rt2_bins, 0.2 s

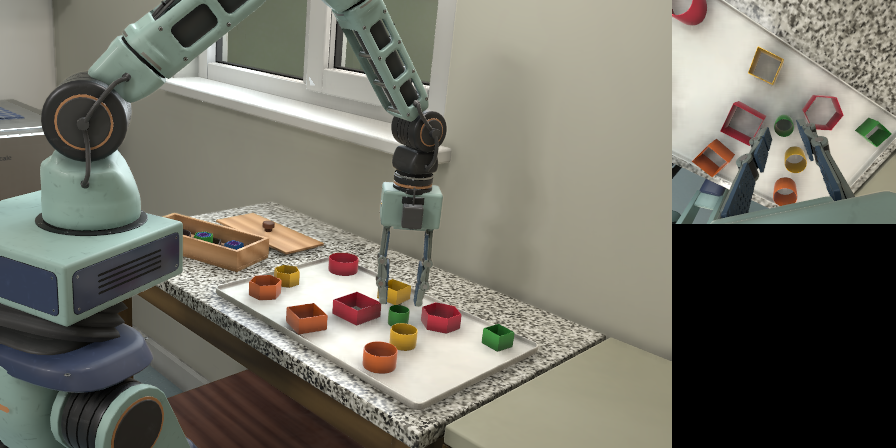R 403 -326 65, 0 1 -100, 46 -89 -1, 47. Base. Camera -702 -750 557, 85 43 -31, 47 -88 6

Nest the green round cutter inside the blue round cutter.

0 128 128 124 128 128 128 169 128 128 128
